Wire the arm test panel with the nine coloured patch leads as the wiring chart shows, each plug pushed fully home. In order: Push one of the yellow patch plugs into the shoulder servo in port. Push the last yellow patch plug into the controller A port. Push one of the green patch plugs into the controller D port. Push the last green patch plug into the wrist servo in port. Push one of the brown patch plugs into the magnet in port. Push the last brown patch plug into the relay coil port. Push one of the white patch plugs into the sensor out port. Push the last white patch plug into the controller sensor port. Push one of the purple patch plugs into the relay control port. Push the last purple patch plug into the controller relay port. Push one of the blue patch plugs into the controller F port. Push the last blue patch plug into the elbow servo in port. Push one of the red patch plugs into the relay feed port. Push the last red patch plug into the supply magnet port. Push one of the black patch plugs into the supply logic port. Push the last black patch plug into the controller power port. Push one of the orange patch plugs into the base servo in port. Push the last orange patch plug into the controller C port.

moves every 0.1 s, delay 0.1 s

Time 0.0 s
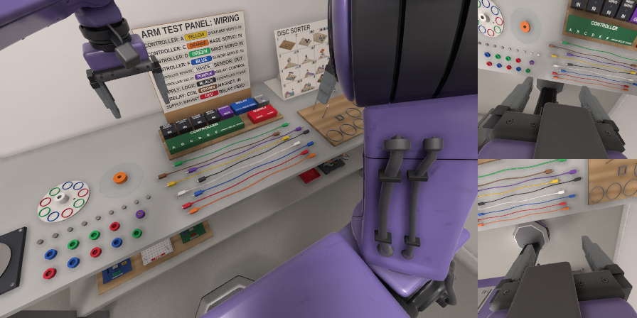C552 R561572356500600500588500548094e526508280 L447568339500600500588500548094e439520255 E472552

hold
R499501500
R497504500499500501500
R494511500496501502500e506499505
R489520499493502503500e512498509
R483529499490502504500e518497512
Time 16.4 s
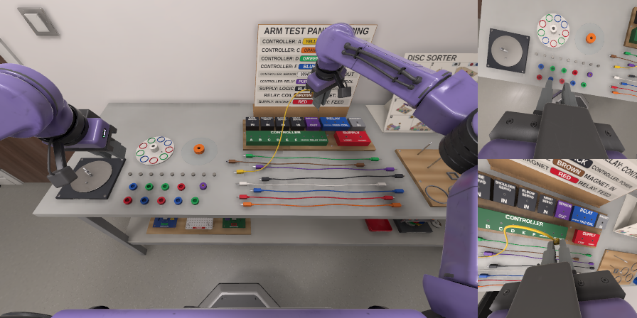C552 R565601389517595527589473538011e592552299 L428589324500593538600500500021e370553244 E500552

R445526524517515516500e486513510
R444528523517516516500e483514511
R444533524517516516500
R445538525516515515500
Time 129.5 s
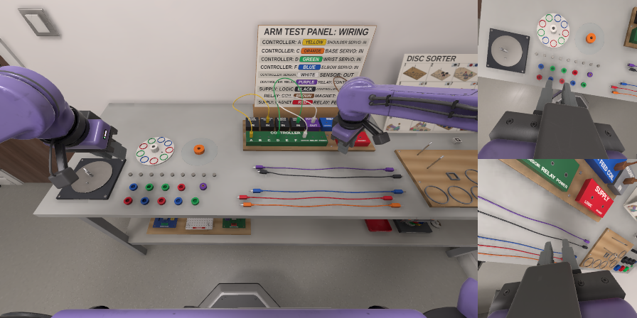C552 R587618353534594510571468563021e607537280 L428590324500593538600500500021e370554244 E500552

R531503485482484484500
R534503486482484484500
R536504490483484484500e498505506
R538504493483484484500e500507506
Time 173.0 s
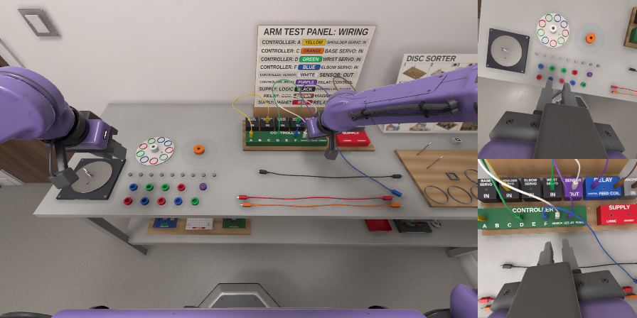C552 R564619366506589545598487514021e587521279 L428590324500593538600500500021e370554244 E500552

R525499467477487487500e516507496
R526500468477488487500e511506499
R527501469478488486500
R527501470478488486500
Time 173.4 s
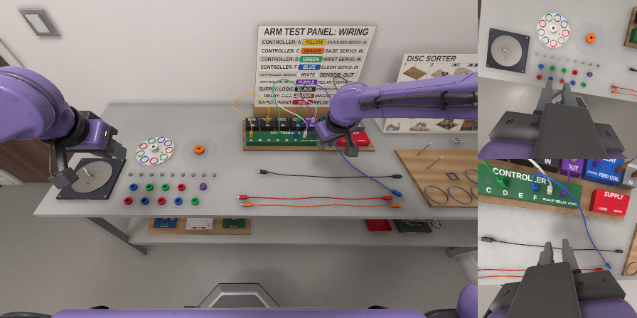C552 R571618356514596525593479530021e593522277 L428590324500593538600500500021e370554244 E500552

R529502470478488486500
R530502471478488486500
R533502471478488486500
R535502472478488486500
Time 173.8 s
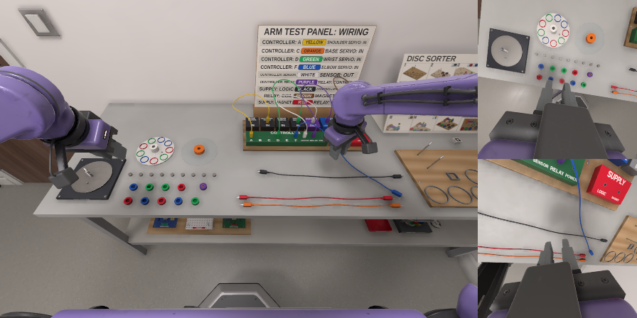C552 R579619347526596506585474547021e594523278 L428590324500593538600500500021e370554244 E500552

R537502473477488486500e499504506
R540502475477488486500
R543502477477488486500
R546503480478488486500
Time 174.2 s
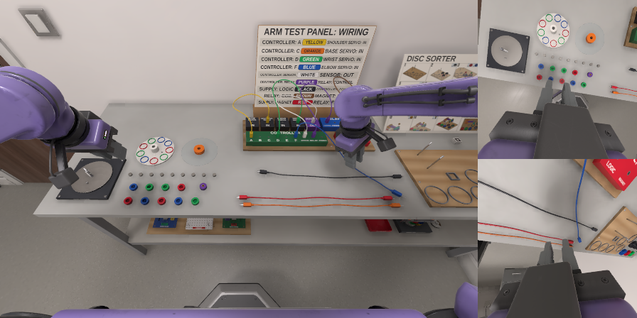C552 R590620339539591489574475563021e593524279 L428590324500593538600500500021e370554244 E500552

R547504484478487486500
R549506488479487487500e499514514
R551507493479488487500e500518517
R552511496479488487500e501522519
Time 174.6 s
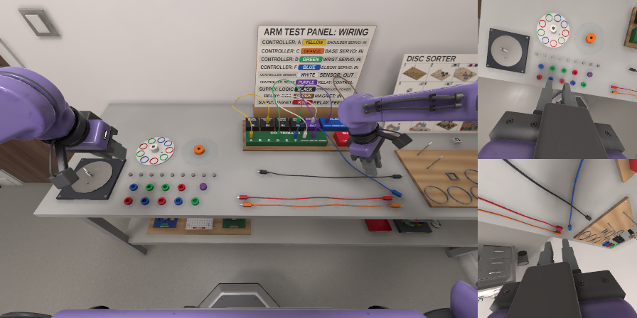C552 R604621334554581476562482577021e592526282 L428590324500593538600500500021e370554244 E500552

R553516499479488486500e500527523
R549523501480489487500e500532525
R543531503483490489500
R533535503487492491500
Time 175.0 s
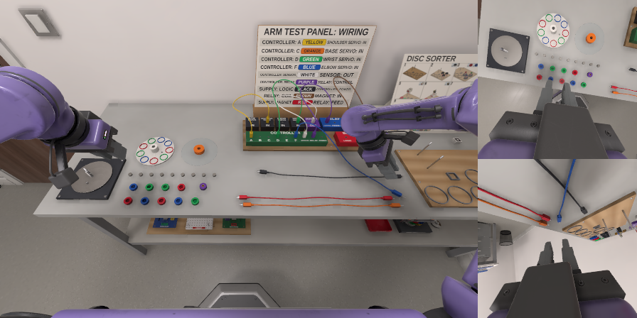C552 R619625333567566467550492586021e593534289 L428590324500593538600500500021e370554244 E500552

R522536503
R512529502
R505519501499498499500
hold
